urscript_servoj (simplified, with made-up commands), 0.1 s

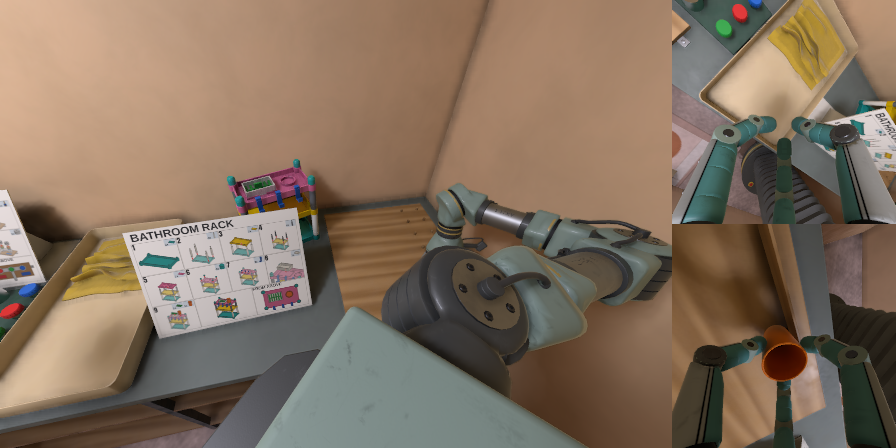R joints 107 132 -119 112 -135 112 39, 44 -560 89, -17 20 -97, 5 98 19, 44, tips 0 -31 146, 26 15 146, -26 14 147. L joints 93 24 -81 46 -107 90 -64, 721 171 313, 28 -37 -89, 44 -77 46, 21, tips 0 19 146, 16 -9 147, -16 -9 147. Torso joints 483. Base. Head -56 43. Camera 71 -71 674, 41 -60 -69, -83 -56 0
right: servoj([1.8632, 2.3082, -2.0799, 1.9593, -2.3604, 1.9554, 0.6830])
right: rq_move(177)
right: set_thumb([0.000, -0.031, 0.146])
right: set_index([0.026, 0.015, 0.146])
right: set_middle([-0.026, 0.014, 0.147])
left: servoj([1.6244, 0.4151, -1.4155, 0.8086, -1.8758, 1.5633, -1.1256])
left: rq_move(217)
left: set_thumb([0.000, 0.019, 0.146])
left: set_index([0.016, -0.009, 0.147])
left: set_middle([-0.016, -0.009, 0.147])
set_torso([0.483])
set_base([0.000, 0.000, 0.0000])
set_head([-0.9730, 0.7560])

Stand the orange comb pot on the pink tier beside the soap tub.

right: servoj([1.8434, 2.2693, -1.9459, 2.0228, -2.3236, 2.0844, 0.8164])
right: rq_move(204)
right: set_thumb([0.000, -0.024, 0.145])
right: set_index([0.017, 0.010, 0.144])
right: set_middle([-0.016, 0.009, 0.144])
left: servoj([1.6242, 0.4141, -1.4156, 0.8058, -1.8755, 1.5634, -1.1274])
left: rq_move(216)
set_base([0.000, 0.000, 0.0002])
